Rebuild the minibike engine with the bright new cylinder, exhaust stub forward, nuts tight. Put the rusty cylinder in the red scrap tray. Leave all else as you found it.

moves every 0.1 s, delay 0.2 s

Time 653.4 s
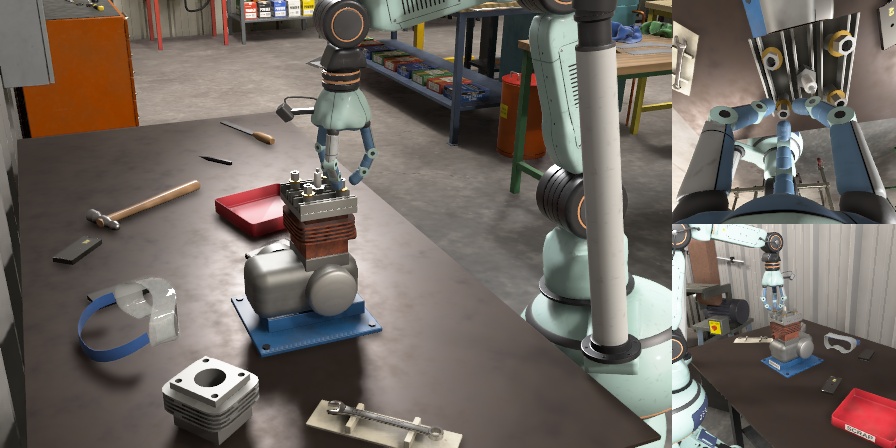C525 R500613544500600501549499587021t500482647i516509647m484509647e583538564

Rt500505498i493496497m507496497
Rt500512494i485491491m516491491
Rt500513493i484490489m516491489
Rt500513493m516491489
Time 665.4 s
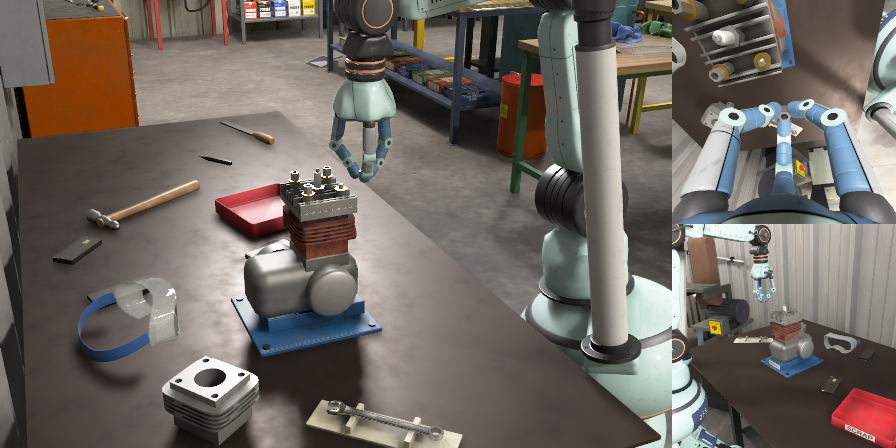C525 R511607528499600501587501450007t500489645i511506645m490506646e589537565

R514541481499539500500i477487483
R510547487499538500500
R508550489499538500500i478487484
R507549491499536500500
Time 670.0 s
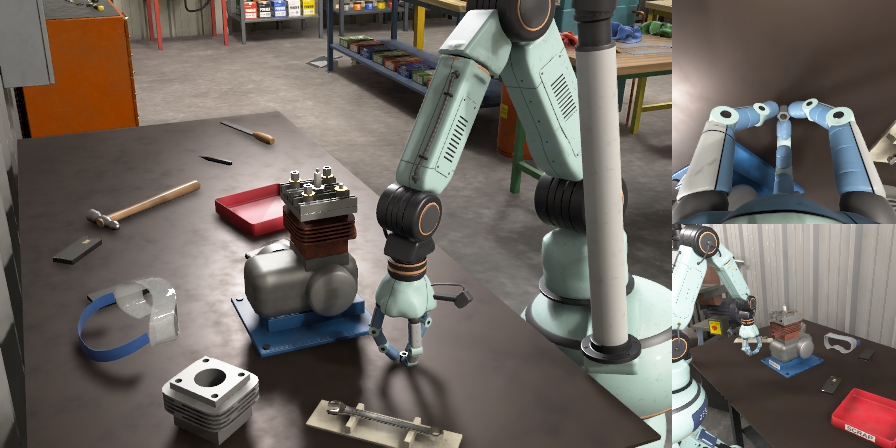C525 R524676510500600501430500429009t500486643i510506642m490506642e564546547

R499480502500498500500t500494503i506503503m494504503
R497469504500496500500t500491504i510506505m490506505
R495458506500494500500t500491504i511507505m489507505
R494451508500493500500t500495502i507505503m493504503
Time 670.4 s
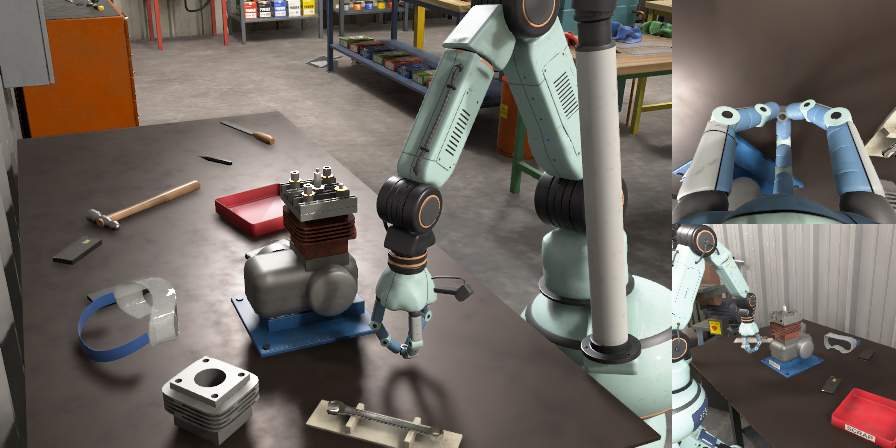C525 R524672511499600501431500428010t500485644i511506642m490505643e567544549

R493448510500492500500i502502501
R493446510500491500500m500500499
R493447509501491499500t500500499
R493447509501492499500i500499500
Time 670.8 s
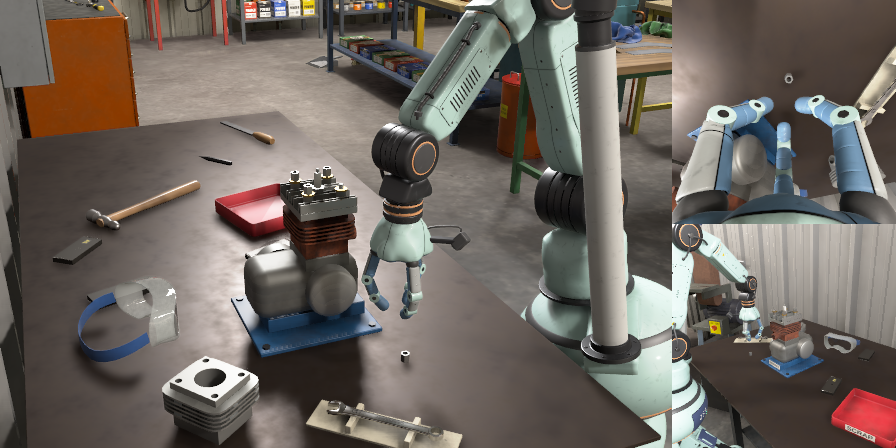C525 R521648515499600500440499420030t500477647i520512647m480511647e581538560

R492447510500492500500
R491446511500491500500
R488450515501491500500
R483454521501491500500
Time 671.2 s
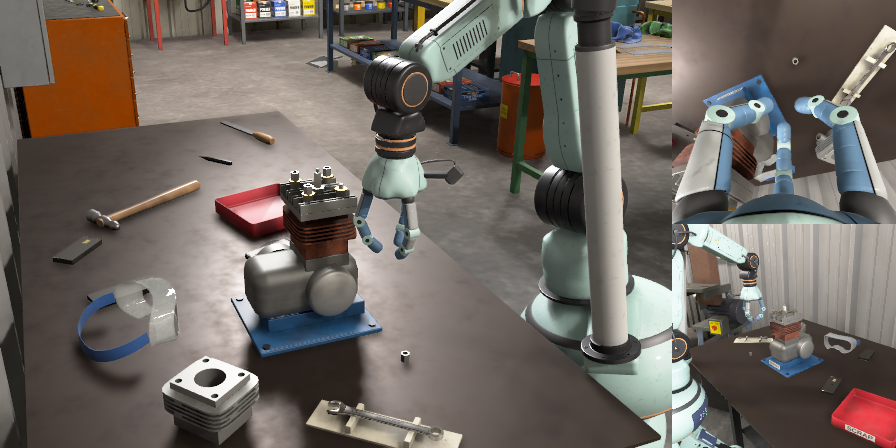C525 R518625519499600500451499413029t500477646i520511647m481511646e589537565

R477464530500491499500m500500501
R471476537500491499500
R468486540501491500500
R471496537501491501500
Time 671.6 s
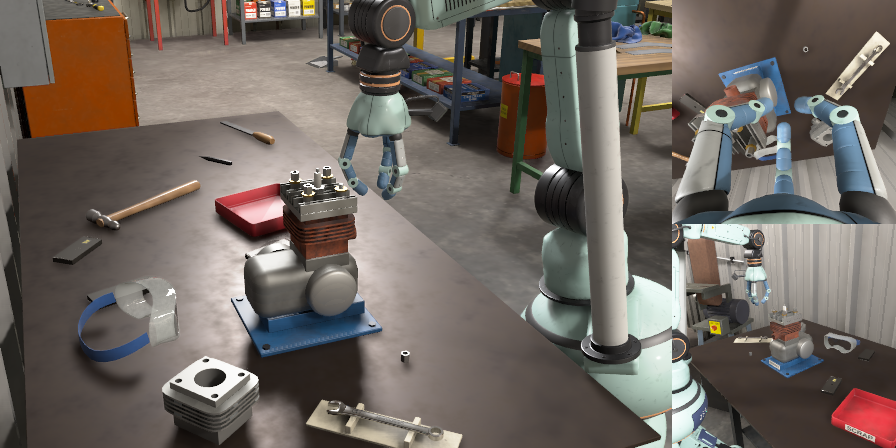C525 R512608528499600500462500408030t500477646i520511647m480511646e590537566

R479504528501493501500
R490513513501495500500
R497514502501497500500
R500508499
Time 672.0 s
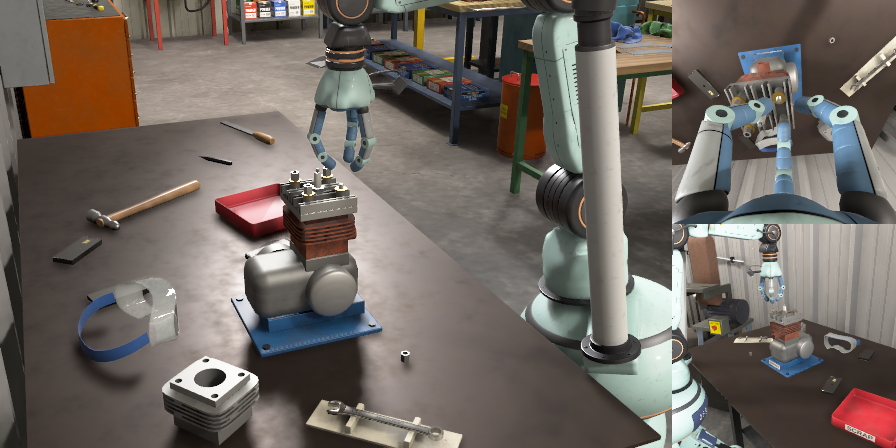C525 R500604543499600500474500404030t500477646i520511647m480511647e585538564

R500502500
hold
hold
hold
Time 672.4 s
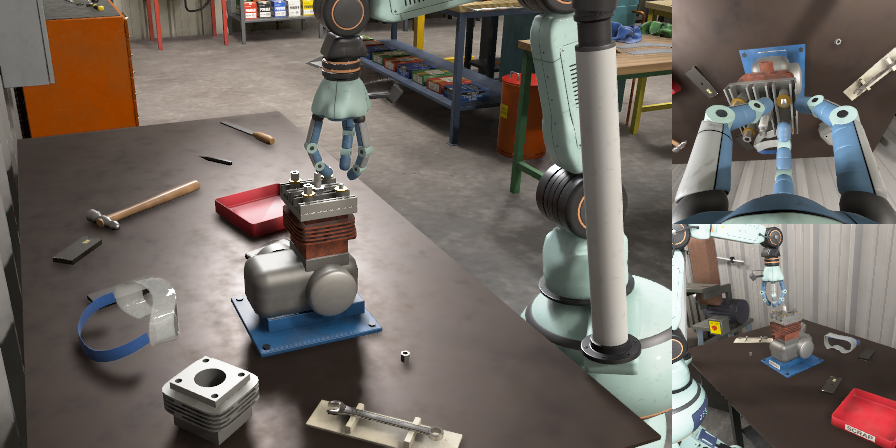C525 R499608544499600501476501403030t500477646i520511647m480511647e584538564

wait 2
R500505500
R500510500
R500514500
R500514500
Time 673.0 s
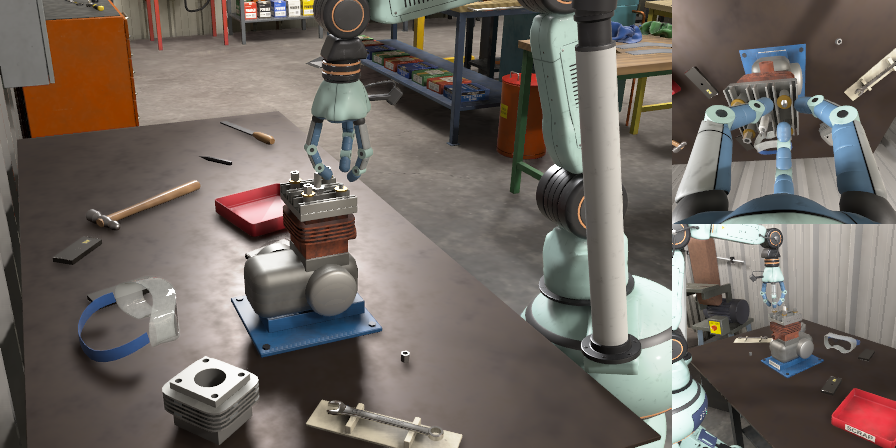C525 R500610544499600501476501403030t500477646i520511647m480511647e584538564

R500512500
R500509500
R500505500
hold
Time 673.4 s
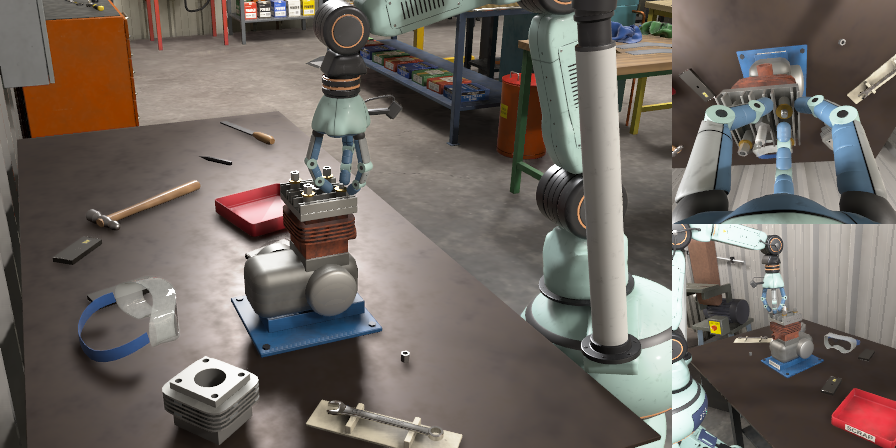C525 R500615544500600501476501403030t500477646i520511647m480511647e583538564

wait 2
Rt500504501i495497500m505497500
Rt500504501
Rt500505500i495497500m505497500
Rt500506499i494497499m506497499
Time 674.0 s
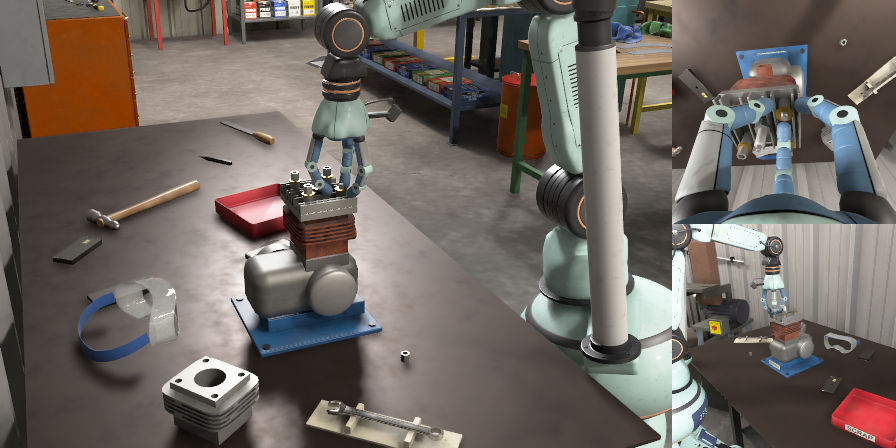C525 R500616544499600501476501403026t500479647i518510647m482510647e583538564

Rt500506499i494497499m506497499
Rt500503500i499500499m501500499
Rt500503498i494497497m506497497
Ri493497496m507496496
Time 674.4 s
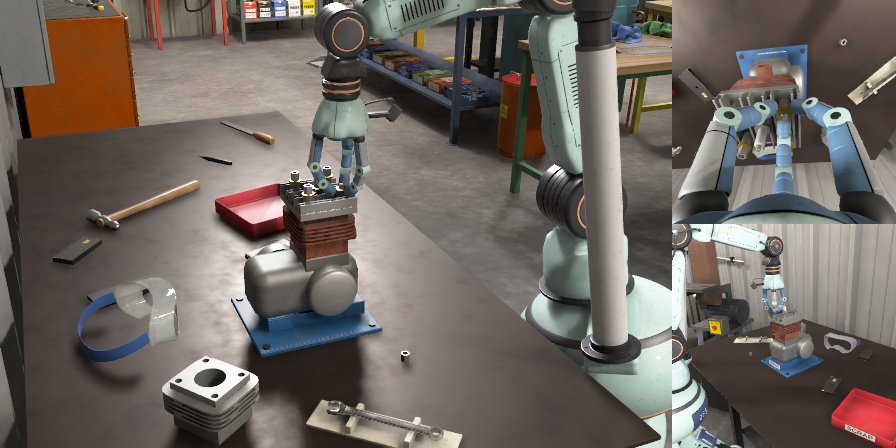C525 R500616544499600501476501403018t500483647i515508647m485508648e583538564

Rt500503498
Ri494497497
hold
Rm506497498
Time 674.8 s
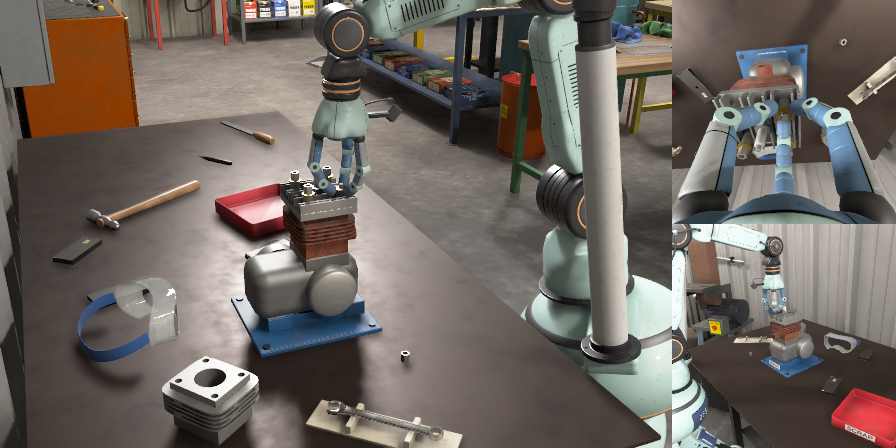C525 R500616544499600501476501403017t500483646i514508647m486508647e583538564

hold
R500497500
R500491500
R500483500
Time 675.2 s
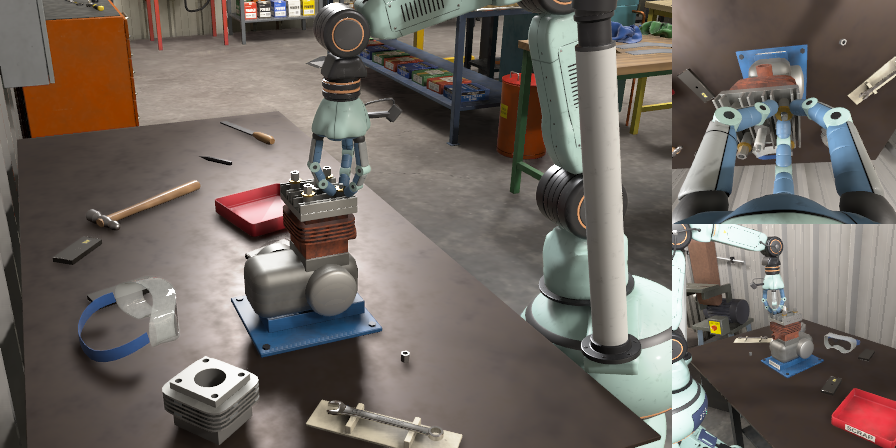C525 R500616544499600501476501403017t500483646i514508647m485508647e583538564

R500473500
R506475491
R518487475i495497498m507498497
R528500463
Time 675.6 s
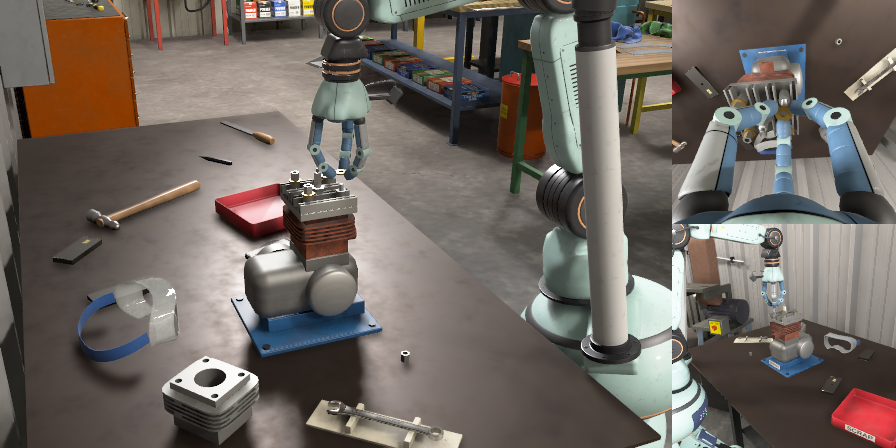C525 R500607544499600501476501403017t500483646i514508646m485508647e584538564

R532509459
R530520461
R525532467
R519543475
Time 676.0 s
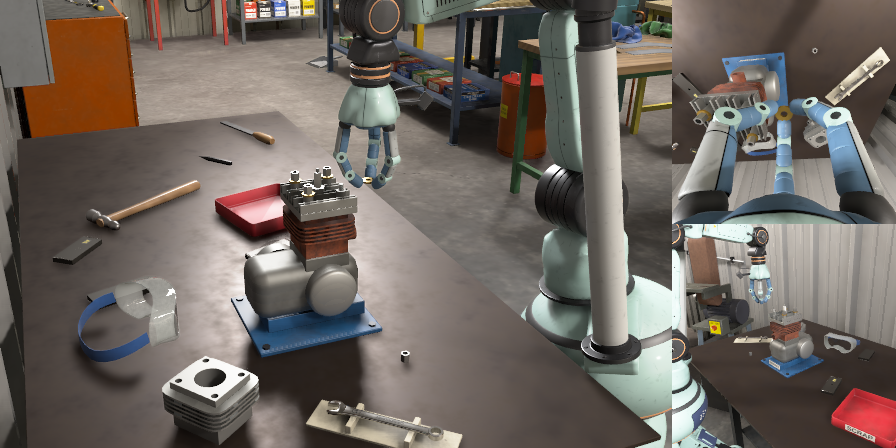C525 R511608528499600501476501403017t500483646i515508647m486508647e589537565

R513550482
R510553487
R509554489
R508552489i494498498m506496497
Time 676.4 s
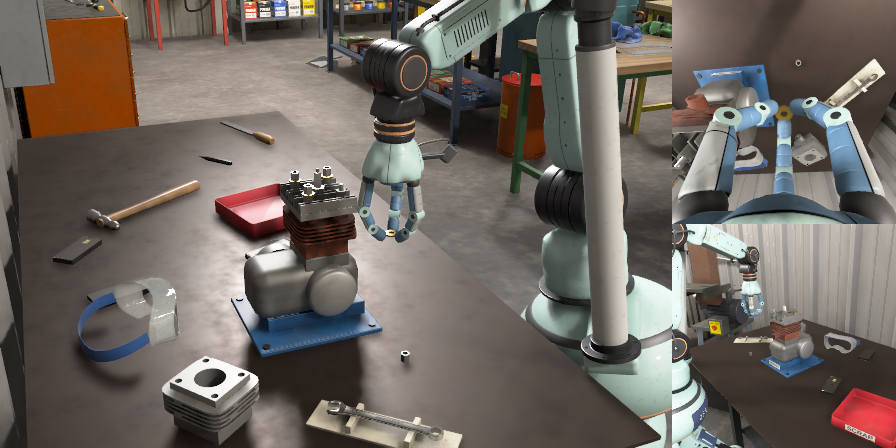C525 R519628518499600501476501403017t500483646i515508647m486508647e588537564

R508553489
R508551490
R508550491
R505540494
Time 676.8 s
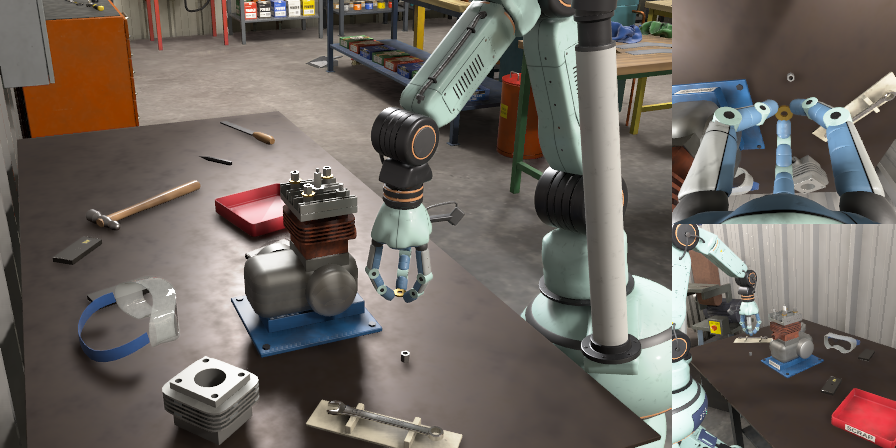C525 R523654512500600501476501403017t500483646i515508647m486508647e577540556

R502529497
R500516499
hold
hold
